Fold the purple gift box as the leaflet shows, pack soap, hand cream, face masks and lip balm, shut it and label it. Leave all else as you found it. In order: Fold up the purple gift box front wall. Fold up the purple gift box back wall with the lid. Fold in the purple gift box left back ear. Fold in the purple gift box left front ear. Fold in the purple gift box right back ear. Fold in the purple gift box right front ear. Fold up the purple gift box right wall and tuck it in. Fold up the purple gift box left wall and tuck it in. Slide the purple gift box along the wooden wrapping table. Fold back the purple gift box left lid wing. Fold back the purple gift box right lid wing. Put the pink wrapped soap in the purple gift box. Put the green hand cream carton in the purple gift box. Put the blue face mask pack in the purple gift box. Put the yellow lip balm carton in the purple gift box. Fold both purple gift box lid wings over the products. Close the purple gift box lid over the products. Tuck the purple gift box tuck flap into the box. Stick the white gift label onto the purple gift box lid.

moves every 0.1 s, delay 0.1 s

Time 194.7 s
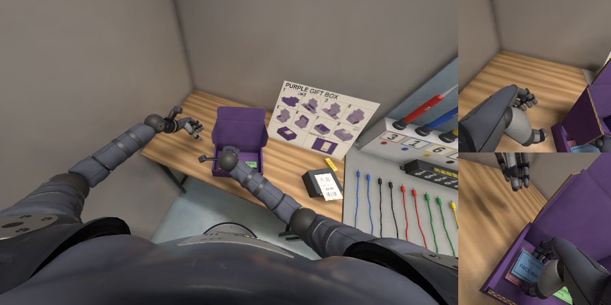C559 R500666342500600500506500600055t515511625i521581626m504581625r488579622l473577609e561623265 L467644370566574488504480402054t514488625i521419625m504418625r487419622l473416609e394597283 E505559

Rt500496500i500504500m500504500r500505500l500505500
Rt500497500r500505500l500505500
Rt500499500l500506500
hold
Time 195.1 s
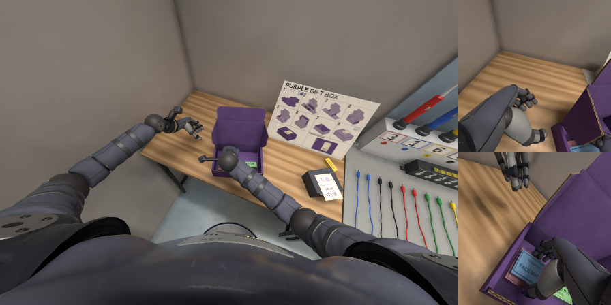C559 R500666342500600500506500600063t515507625i522585626m504585625r488585622l473583609e561623265 L467644370566574488504480402054t514488625i521419625m504418625r487419622l473416609e394597283 E505559

Rt500501500l500503500
Rl500502500
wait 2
R508484499
R517467497e517499502
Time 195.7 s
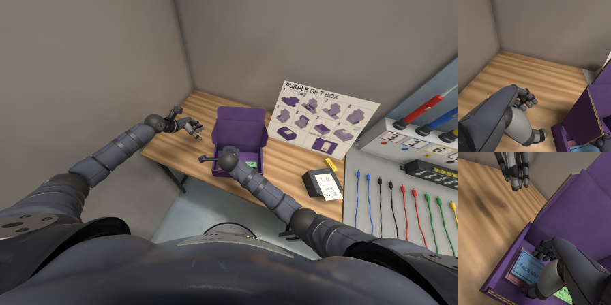C559 R500666342500600500506500600063t515508625i522585626m504586625r488586622l472589609e561623265 L467644370566574488504480402054t514488625i521419625m504418625r487419622l473416609e394597283 E505559

R525463492502500500500e524499499
R531466487504500500500t500503500i499496500m500496500r500496500l500497500
R536476477507500500500i499499500m500499500l500496500
R540485469511501499500t500507500i500496500m500498500r500494500l500494500
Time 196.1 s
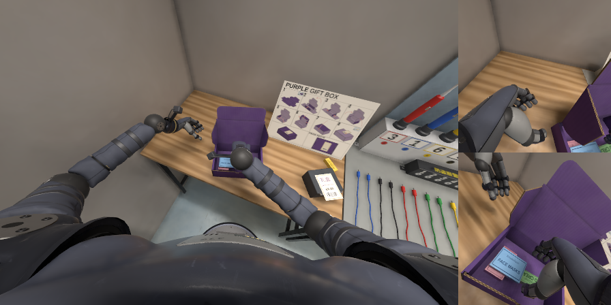C559 R512650338500600505507495600060t515509625i521583626m504584625r488584622l472586610e571623263 L467644369566574488504480402054t514488625i521419625m504418625r487419622l473416609e394597283 E505559

R542488468511502499500t500504500i500496500m500496500
R542485472508505499500t500499500i501500500m500499500e540493466
R543480482504510500500t500504500i500498500m500498500e531491478
R545476490500513501500t500501500m500498500
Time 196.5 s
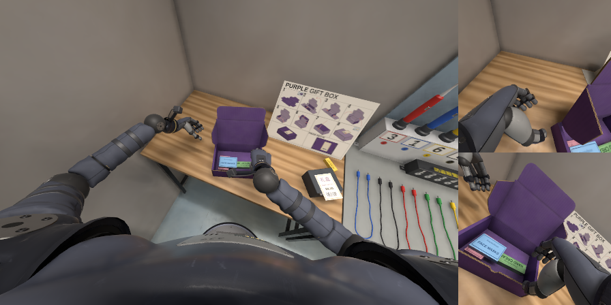C559 R531643326502598519512481597054t515512625i521581626m504581626r488580622l472582610e589622248 L467644370566574488504480402054t514488625i521419625m504418625r487419622l473416609e394597283 E505559

R546474494498515501500t500504500i500497500
R546473495497516502500i500497500m500497500r499498500l500498500
R546474495497516502500t500504500m500499500
R546478497497516501500t500500499i500499500e514492501
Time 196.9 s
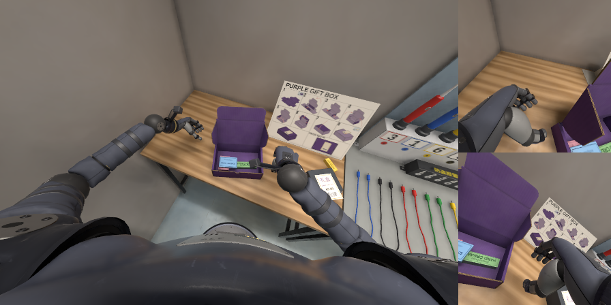C559 R551631323503599517534484592047t515516625i521578626m504579626r487579622l472580609e598618243 L467645370566574488504480402054t514488625i521419625m504418625r487419622l473416609e394597283 E505559

R547488502497517501500t500500499m500499500e515492500
R547499508498516501500t500499500
R547511512498516501500
R547518515498516502500t500502501i500498500m500497500r500498500l500498500
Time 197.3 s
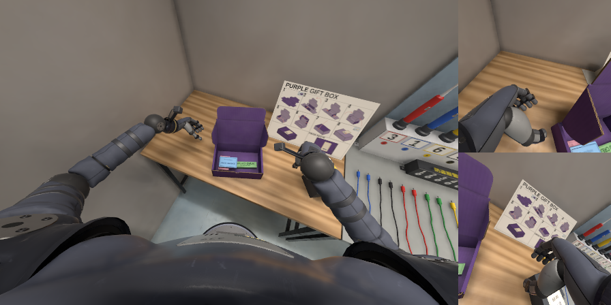C559 R572628325504599512556488582046t515516624i521577626m504578626r487578622l472580609e604615241 L467644370566574488504480402054t514488625i521419625m504418625r487419622l473416609e394597283 E505559

R547521516498516502500t500504500i500497500m500498500
R548520516498516501500t500502500i500498500m500498500e505496502
R548520516498516501500e505496506
R548521516498516501500t500502500i500497500m500497500r500497500l500497500
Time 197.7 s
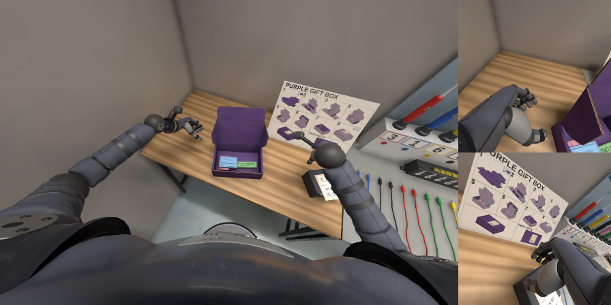C559 R593637332503600508575492566041t515519625i521575626m504575626r487576622l472578609e606613240 L467644370566574488504480402054t514488625i521419625m504418625r487419622l473416609e394597283 E505559

R547521516498515501500t500504499m500499499
R547520516498515501500t500502500m500498500
R547520516498516502500t500504500i500497500m500498500
R547521516498516502500t500499500i500500499m500499500
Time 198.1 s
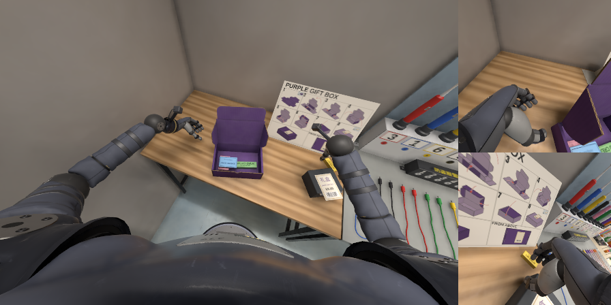C559 R614646338502600503589497546036t515522624i521572626m504573625r487573622l472575609e607613245 L467644370566574488504480402054t514488625i521419625m504418625r487419622l473416609e394597283 E505559

R547521516498516501500i500501500e499495525
R544519515498515501500e500493526
R527511509499509500500
R508503503
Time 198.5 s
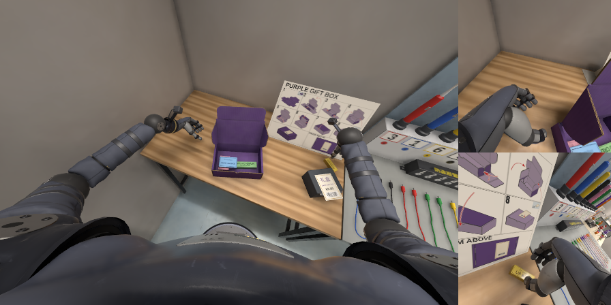C559 R634655345499600500597501525036t515521624i521573626m504572625r487573622l472575609e606611256 L467644369566574488504480402054t514488625i521419625m504418625r487419622l473416609e394597282 E505559

hold
hold
hold
hold
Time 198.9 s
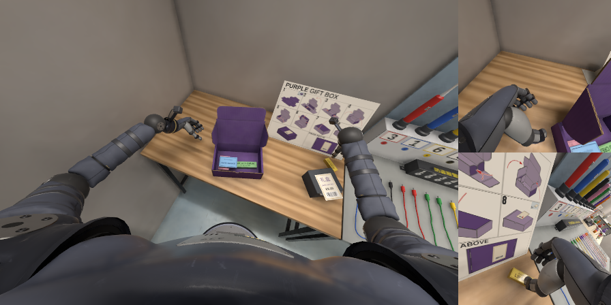C559 R634655345500600500597500524037t515521624i521573626m504572625r487573622l472575609e606610258 L467644370566574488504480402054t514488625i521419625m504418625r487419622l473416609e394597283 E505559

hold
hold
R498522495500496500500
R497542491500494500500
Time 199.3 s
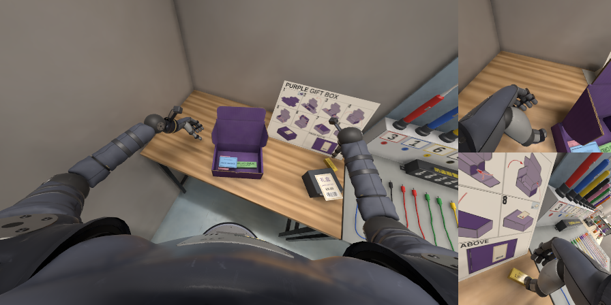C559 R634656345500600500597500525037t515521624i521573626m504572625r487573622l472575609e606610258 L467644370566574488504480402054t514488625i521419625m504418625r487419622l473416609e394597283 E505559

R498542493500496500500
R499530498
R499516499
R500505500
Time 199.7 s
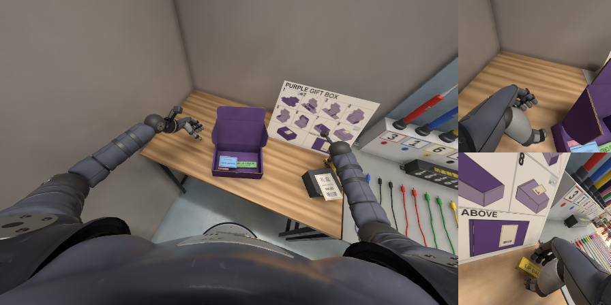C559 R633672343500600500595500530037t515521624i521573626m504572625r487573622l472575609e602613255 L467644370566574488504480402054t514488625i521419625m504418625r487419622l473416609e394597283 E505559

hold
Rt500504500i500495500m500496500r500495500l500497500
Ri500494500r500494500l500496500
Rt500504500i500494499m500496500r500494500l500496500
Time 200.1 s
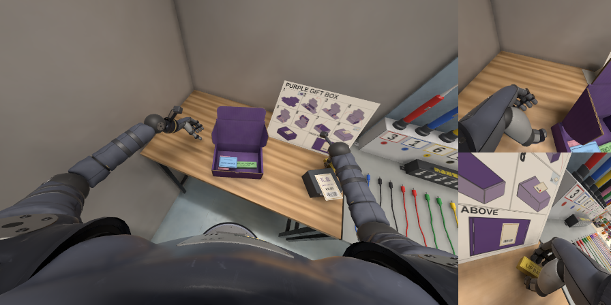C559 R634673343500600500595500530033t515523624i521570626m504570625r487571622l472573609e602614255 L467644370566574488504480402054t514488625i521419625m504418625r487419622l473416609e394597283 E505559

Rt500503500i500494499m500496500r500494500l500495500
Rt500503500i500495500m500496500r500494500l500495500
Rt500503500m500496500r500494500l500495500
Rt500501500i500496500m500495500r500494500l500494500
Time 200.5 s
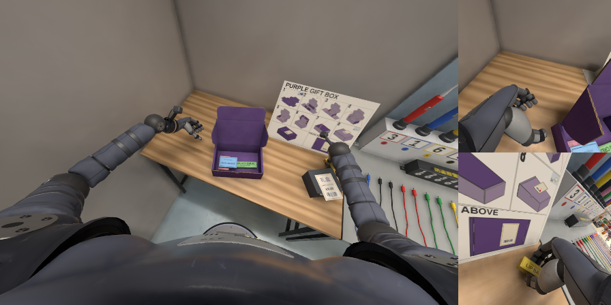C559 R633673343500600500595500530023t515526624i521563625m504565625r487563622l472567610e602614255 L467644370566574488504480402054t514488625i521419625m504418625r487419622l473416609e394597283 E505559

Rt500499500i500501500r500499500l500494500
Rm500495500l500494500
Rm500495500l501494500
Rt500504500i500498500m500500499r501498499l501498500
